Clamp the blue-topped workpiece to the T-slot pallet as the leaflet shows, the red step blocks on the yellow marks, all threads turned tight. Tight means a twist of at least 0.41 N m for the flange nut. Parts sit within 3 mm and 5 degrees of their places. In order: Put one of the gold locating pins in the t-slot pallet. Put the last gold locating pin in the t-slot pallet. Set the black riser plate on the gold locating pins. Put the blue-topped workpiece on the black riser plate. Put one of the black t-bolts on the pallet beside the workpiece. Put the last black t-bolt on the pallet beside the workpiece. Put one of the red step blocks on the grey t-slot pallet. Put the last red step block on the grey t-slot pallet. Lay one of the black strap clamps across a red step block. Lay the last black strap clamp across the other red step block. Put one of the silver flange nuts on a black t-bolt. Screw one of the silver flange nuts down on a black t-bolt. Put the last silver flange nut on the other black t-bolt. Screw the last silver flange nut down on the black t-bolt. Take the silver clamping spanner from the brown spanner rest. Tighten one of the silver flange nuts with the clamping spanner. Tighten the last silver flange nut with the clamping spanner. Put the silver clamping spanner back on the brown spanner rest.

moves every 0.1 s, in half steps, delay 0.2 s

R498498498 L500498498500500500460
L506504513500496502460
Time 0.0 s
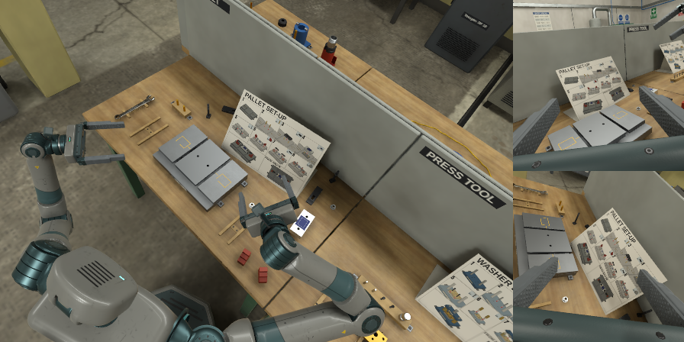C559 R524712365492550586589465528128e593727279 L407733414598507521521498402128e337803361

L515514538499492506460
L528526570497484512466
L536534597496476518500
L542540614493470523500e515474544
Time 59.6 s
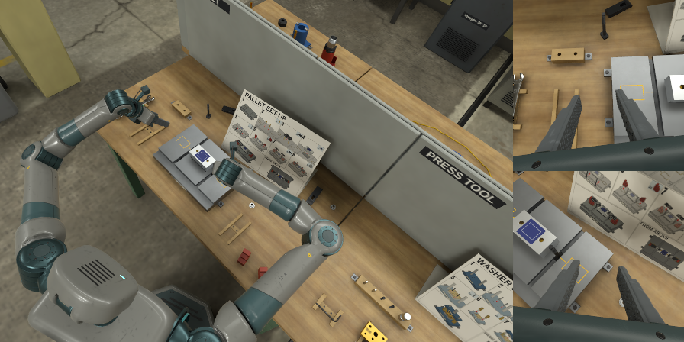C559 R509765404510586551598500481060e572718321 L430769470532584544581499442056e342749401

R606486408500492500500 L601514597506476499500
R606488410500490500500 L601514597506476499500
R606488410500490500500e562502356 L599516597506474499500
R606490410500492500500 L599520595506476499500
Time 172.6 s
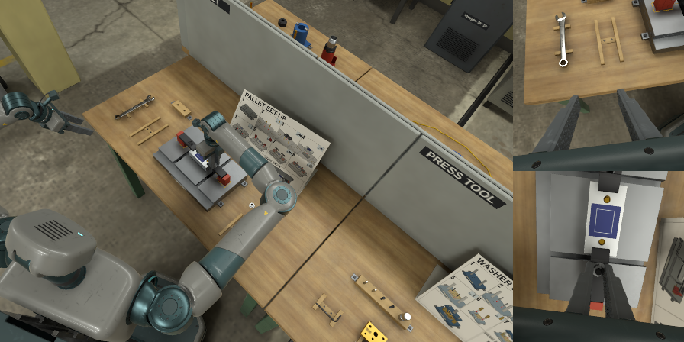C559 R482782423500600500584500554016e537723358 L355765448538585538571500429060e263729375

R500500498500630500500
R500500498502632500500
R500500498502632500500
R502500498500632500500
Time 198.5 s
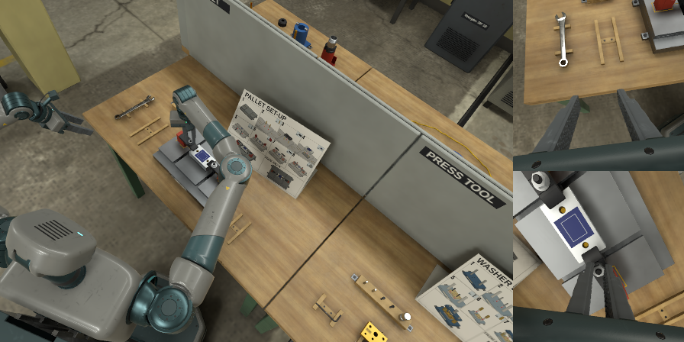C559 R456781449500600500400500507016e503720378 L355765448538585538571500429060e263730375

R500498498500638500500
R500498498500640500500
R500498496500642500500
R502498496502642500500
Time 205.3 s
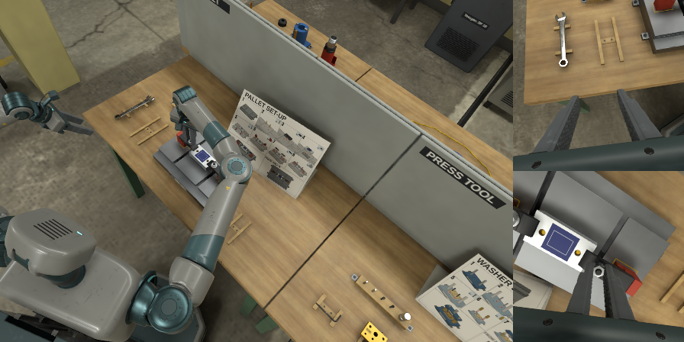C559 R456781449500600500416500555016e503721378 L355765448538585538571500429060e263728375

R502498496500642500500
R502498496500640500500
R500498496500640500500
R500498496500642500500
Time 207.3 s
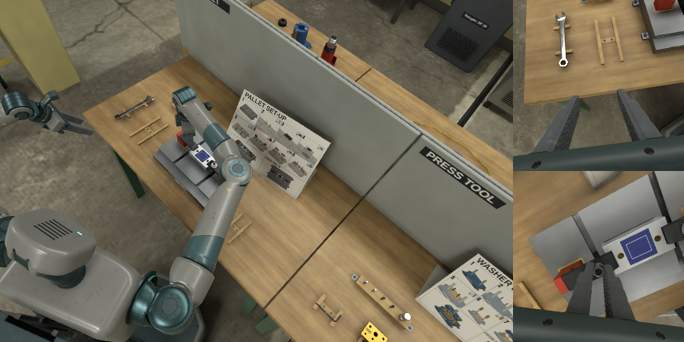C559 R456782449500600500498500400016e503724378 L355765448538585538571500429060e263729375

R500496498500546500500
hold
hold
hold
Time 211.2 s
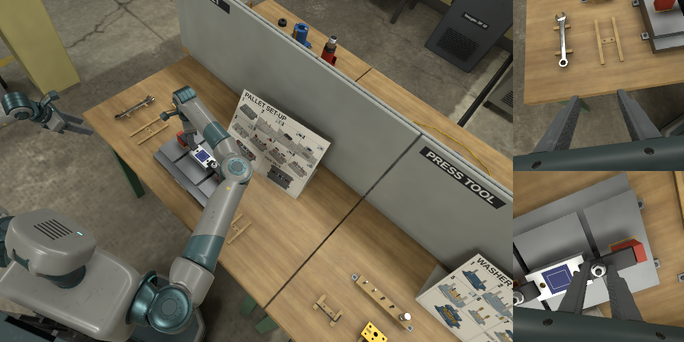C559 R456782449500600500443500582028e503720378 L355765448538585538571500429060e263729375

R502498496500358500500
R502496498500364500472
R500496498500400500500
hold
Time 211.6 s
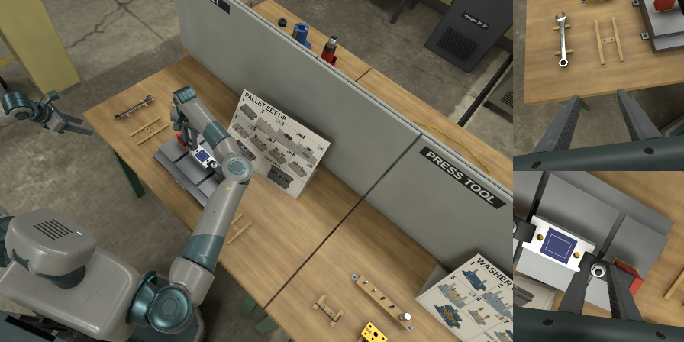C559 R456782449500600500401500514018e503720378 L355765448538585538571500429060e263729375

R500498496
R500498496500500500500
R502498496500540500500
R502498496500586500500
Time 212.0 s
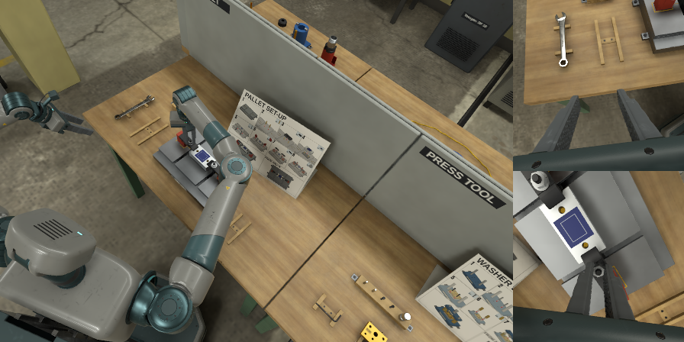C559 R456782449500600500400500490016e503720378 L355765448538585538571500429060e263729375

R500498496500622500500
R500498496500636500500
R500498496500640500500e491510505
R502498498500642500500
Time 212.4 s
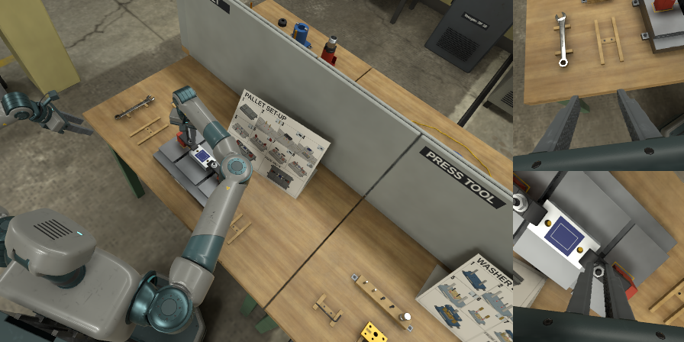C559 R456782449500600500412500547016e503720378 L355765448538585538571500429060e263729375

R502498498500642500500
R502498496500642500500
R500498496500642500500
R500498496500642500500
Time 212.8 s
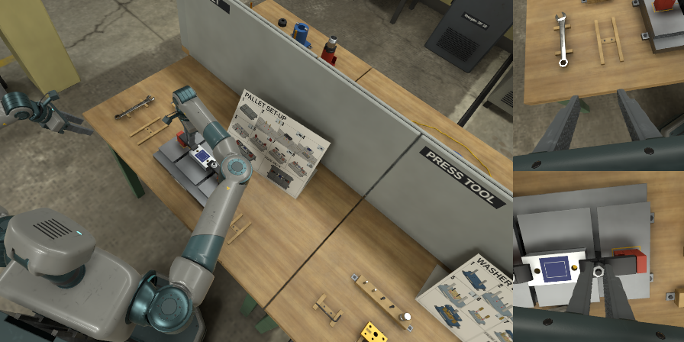C559 R456782449500600500466500594016e503721378 L355765448538585538571500429060e263728375

R500498496500640500500
R500498496500638500500
R500498496500638500500
R502498496500638500500
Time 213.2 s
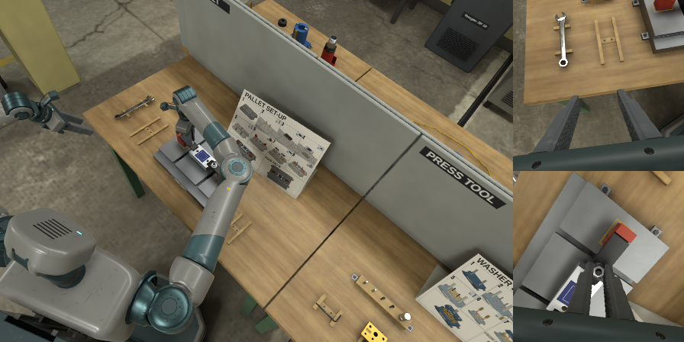C559 R456782449500600500555500584016e503721378 L355765448538585538571500429060e263728375

R502498496500638500500
R502498496500636500500
R502498496500636500500
R502498496500638500500
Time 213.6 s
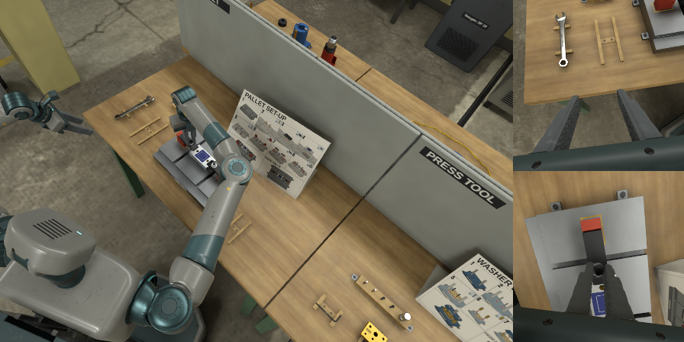C559 R456782449500600500596500528016e503722378 L355765448538585538571500429060e263728375

R500498496500638500500
R500498496500638500500
R500498496500618500500
R500496496500576500500
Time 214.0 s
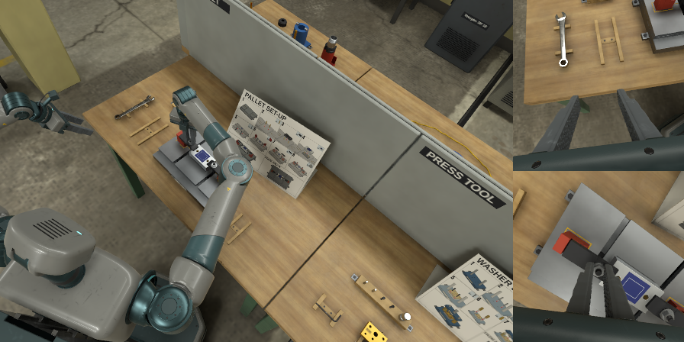C559 R456782449500600500582500442016e503722378 L355765448538585538571500429060e263728375

hold
hold
hold
hold
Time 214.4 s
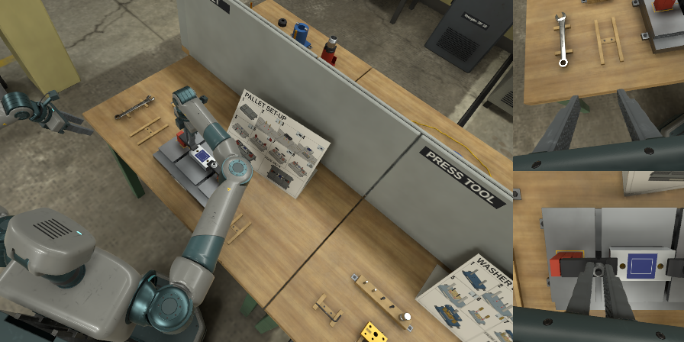C559 R456782449500600500559500420016e503722378 L355765448538585538571500429060e263728375

R502496498500532500500
R502496498500556500500
R502496498500554500500
hold
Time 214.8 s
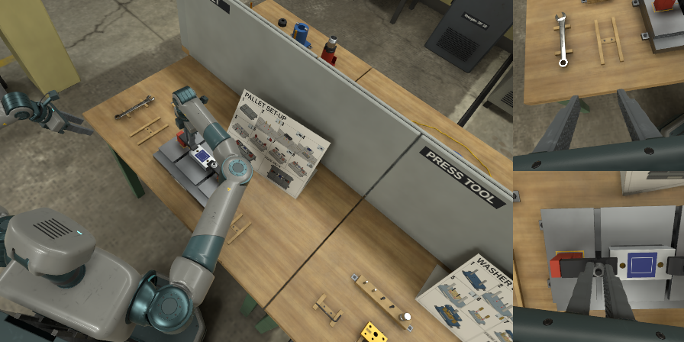C559 R456782449500600500553500415016e503722378 L355765448538585538571500429060e263728375

hold
hold
R500496496
hold
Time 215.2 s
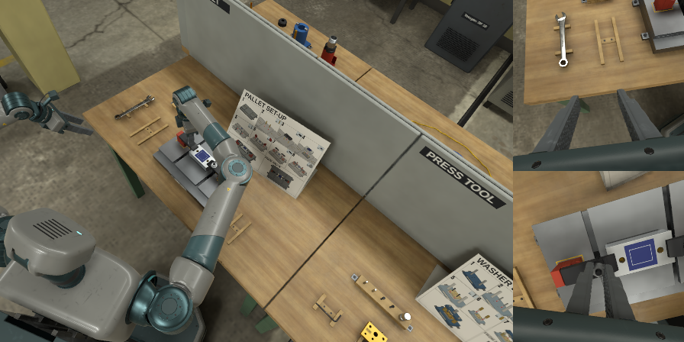C559 R456782449500600500536500407017e503723378 L355765448538585538571500429060e263728375

hold
R500496496500502500513
hold
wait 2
R504488497500498500500 L507502511500500500496
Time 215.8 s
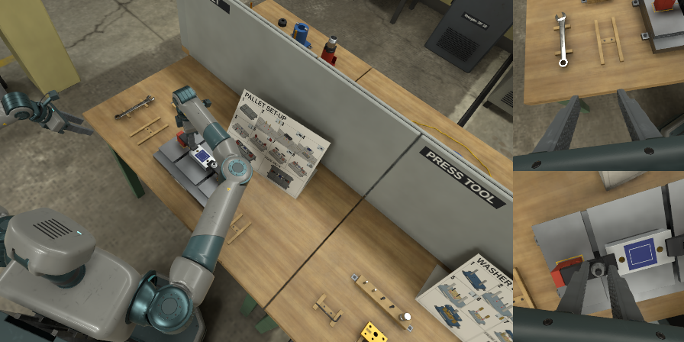C559 R456781449500600500536500407030e503722378 L355765448538585538571500429060e263728375

R507464495502494498500 L518510532
R525444481505482493530 L531518562
R553438460508466487500 L542526586
R582446440508456483500 L550532603500498502500
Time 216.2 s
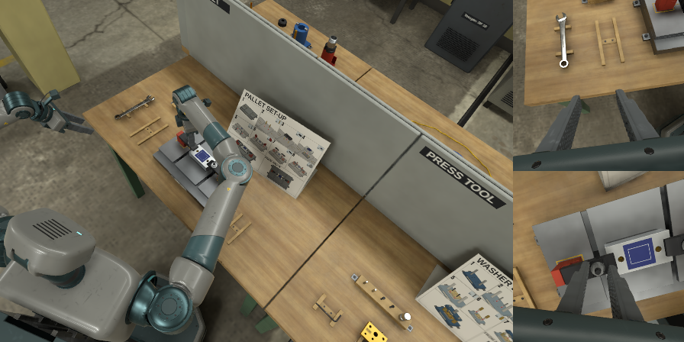C559 R457777448502600501539500408047e504720378 L357766453538585537571499429056e266731379

R600454426510452483500 L555536608
R607462418510454483500 L555538610
R609468415512454485500e618492424 L553538611500498502500
R607472414512456485500 L551542611e594534574
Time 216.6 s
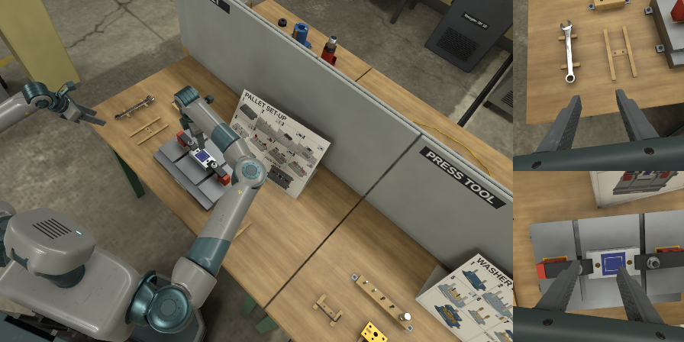C559 R469769440509599508559501419060e521714369 L365772469537585537571499430056e279740393

R607476414512458487500 L551544611500498502500
R607478414511460489500 L551546609502498502500
R609482415511460489500 L551552607501498504500
R609484415511462491500 L548558603
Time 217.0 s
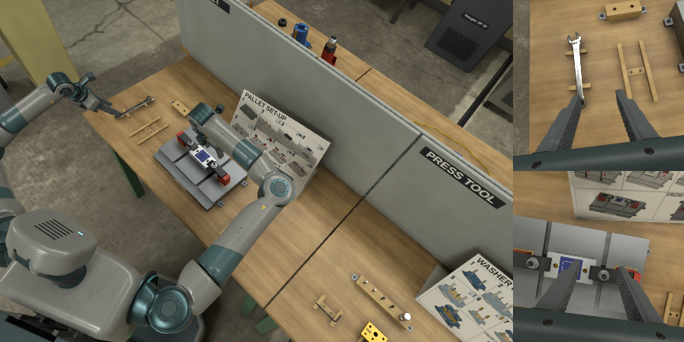C559 R490764424515597520580501439060e541713353 L374780490537586535571498430056e295745405

R607486414511462491500 L546562600
R605488416513462494500 L540562587
R605490416513462494500 L532556568502496502500
R603494416515464494500 L521540545
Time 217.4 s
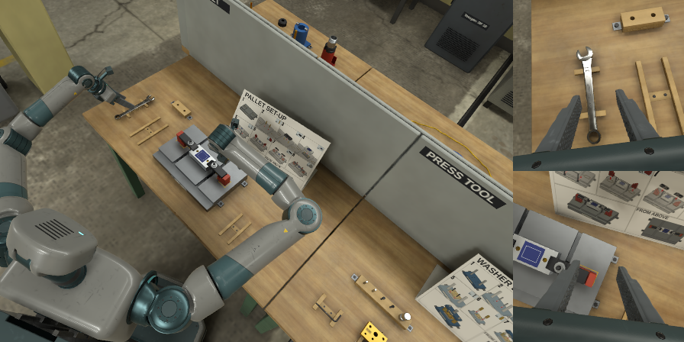C559 R508762410514594531591500459060e559715331 L382791508535587535571499430056e312749414

R603494414515464496500 L509520523
R601496414515464496500e552518323
R601498416514464498500
R599504415514464498500
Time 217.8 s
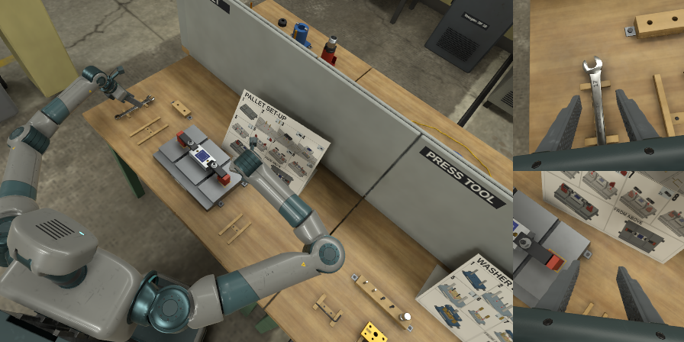C559 R523762398509591540597500477060e571719302 L385797514534587535572500431056e319750416

R599508417514466500500
R590510424514470500500
R574512439512474499500
R550510456508482499500
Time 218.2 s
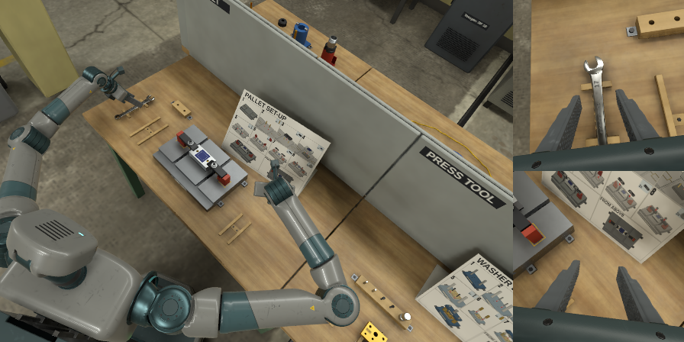C559 R543763383500587550600500500060e574722272 L385797514534587536572500431056e319750416

R527506477
hold
hold
hold
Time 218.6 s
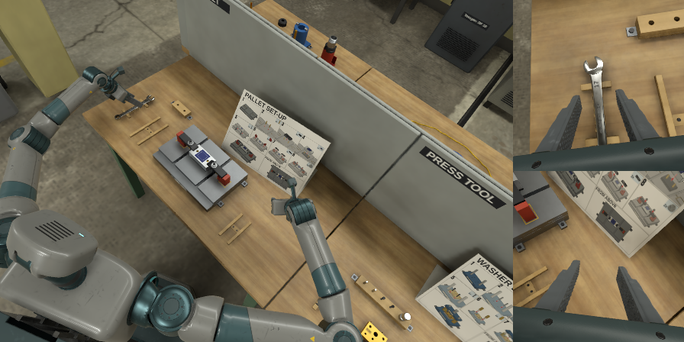C559 R549764377496585553600500508060e572722260 L385797514534587536573500431056e319750416

hold
hold
hold
R496498500
R496500500
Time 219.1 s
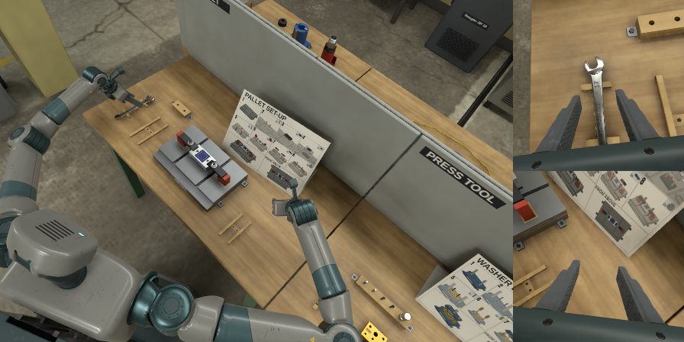C559 R549764377496585553600500508060e572722260 L385796514534587536573500431056e319750416

R496500500
hold
hold
L496514500500502498480
L494530501
